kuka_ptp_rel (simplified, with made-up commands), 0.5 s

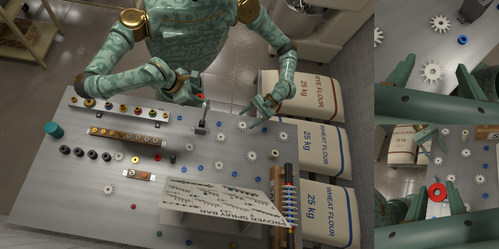R joints 95 44 -55 114 -100 91 -37, 458 -73 321, 9 69 -71, 99 -14 0, 31. L joints 40 51 -33 110 -115 79 -64, 491 179 66, 18 -69 -70, -97 -24 -1, 70. Torso joints 256. Base. Camera 850 -275 1029, -38 17 -91, 27 96 6

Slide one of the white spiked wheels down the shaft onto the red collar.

R: PTP_REL {A1 0.47, A2 -2.82, A3 -1.06, A4 -1.02, A5 -1.28, A6 -0.60, A7 1.39}
R: GRIP(0.0)
L: PTP_REL {A1 -0.97, A2 -0.44, A3 -0.37, A4 -0.92, A5 -0.12, A6 -1.11, A7 -0.84}
